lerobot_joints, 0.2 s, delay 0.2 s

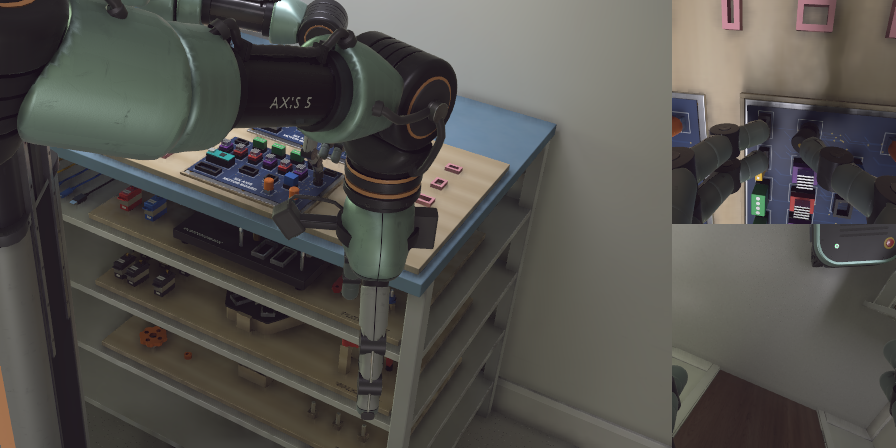R joints -24 88 132 72 -74 -46, 327 -369 1070, 0 0 -100, 0 100 0, 126, tips 0 -75 146, 12 74 147, -12 74 147. L joints -24 18 109 11 -81 68, 298 338 844, 6 10 -99, -48 -87 -12, 20, tips 0 19 145, 12 -18 146, -12 -18 147. Torso joints 877. Base. Camera 266 -969 1584, 4 83 -55, 100 0 6
{"right_j1.pos": -24.4, "right_j2.pos": 87.6, "right_j3.pos": 132.0, "right_j4.pos": 71.5, "right_j5.pos": -73.6, "right_j6.pos": -45.9, "right_grip.pos": 100, "right_thumb_x.pos": 0.0, "right_thumb_y.pos": -74.9, "right_thumb_z.pos": 145.6, "right_index_x.pos": 11.5, "right_index_y.pos": 73.6, "right_index_z.pos": 146.7, "right_middle_x.pos": -11.5, "right_middle_y.pos": 73.6, "right_middle_z.pos": 146.7, "left_j1.pos": -24.1, "left_j2.pos": 18.4, "left_j3.pos": 109.2, "left_j4.pos": 10.7, "left_j5.pos": -81.4, "left_j6.pos": 67.5, "left_grip.pos": 16, "left_thumb_x.pos": 0.0, "left_thumb_y.pos": 19.3, "left_thumb_z.pos": 145.4, "left_index_x.pos": 11.5, "left_index_y.pos": -17.9, "left_index_z.pos": 146.4, "left_middle_x.pos": -11.5, "left_middle_y.pos": -18.0, "left_middle_z.pos": 146.8, "t1.pos": 877.2, "forward.pos": 0.0, "left.pos": 0.0, "turn_left.pos": 0.0}

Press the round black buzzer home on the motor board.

{"right_j1.pos": -20.2, "right_j2.pos": 78.9, "right_j3.pos": 132.1, "right_j4.pos": 68.4, "right_j5.pos": -82.3, "right_j6.pos": -48.4, "right_grip.pos": 100, "right_thumb_x.pos": 0.0, "right_thumb_y.pos": -74.9, "right_thumb_z.pos": 145.6, "right_index_x.pos": 11.5, "right_index_y.pos": 73.6, "right_index_z.pos": 146.8, "right_middle_x.pos": -11.5, "right_middle_y.pos": 73.6, "right_middle_z.pos": 146.8, "left_j1.pos": -23.3, "left_j2.pos": 16.9, "left_j3.pos": 105.3, "left_j4.pos": 9.6, "left_j5.pos": -78.4, "left_j6.pos": 66.3, "left_grip.pos": 16, "left_thumb_x.pos": 0.0, "left_thumb_y.pos": 18.8, "left_thumb_z.pos": 145.1, "left_index_x.pos": 11.5, "left_index_y.pos": -17.8, "left_index_z.pos": 146.4, "left_middle_x.pos": -11.5, "left_middle_y.pos": -17.9, "left_middle_z.pos": 146.8, "t1.pos": 876.9, "forward.pos": 0.0, "left.pos": 0.1, "turn_left.pos": 0.0}
